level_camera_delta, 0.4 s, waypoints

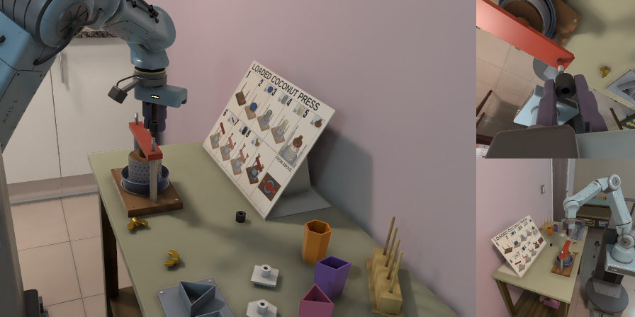R -158 400 951, 0 100 -1, 93 0 -36, 22. Camera 612, 3 44 90, 100 -8 0

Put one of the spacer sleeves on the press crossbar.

R498518501500500500495
